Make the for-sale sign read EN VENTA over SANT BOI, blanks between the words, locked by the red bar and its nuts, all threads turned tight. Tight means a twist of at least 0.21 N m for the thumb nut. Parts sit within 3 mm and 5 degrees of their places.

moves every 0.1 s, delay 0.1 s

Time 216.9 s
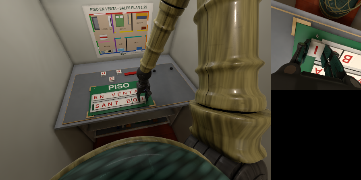C548 R511654366501600500402501478044e540481345 E475548

R494500498500500501500
R495500498
R496499499
R497499499500500500510
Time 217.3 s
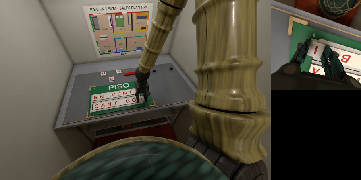C548 R508654365500600500402500478044e539481345 E475548

R498499500500500500507
hold
hold
hold
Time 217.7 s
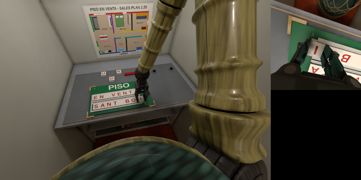C548 R508654365500600500402500478047e539481345 E475548

hold
R500499499499500502500
R500497499499500506500
R501496500498500509500
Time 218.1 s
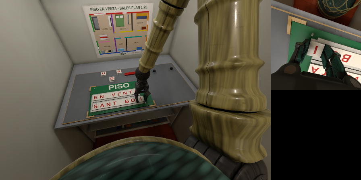C548 R508653365496600499402496478051e545481346 E475548

R500496500498500511500e563512508
R498498499498500510500e553513507
R496499498
R493499498
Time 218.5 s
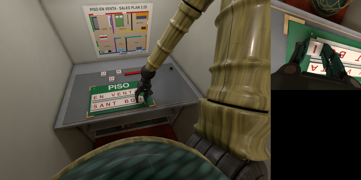C548 R507652365484599497404483479051e563485348 E475548

R492499498500500501500
R494500498
R496501499
R494500499
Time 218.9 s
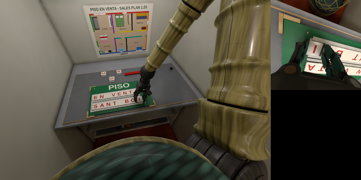C548 R505652364483598497404482479051e561485349 E475548

R493499499
R495499498
hold
hold
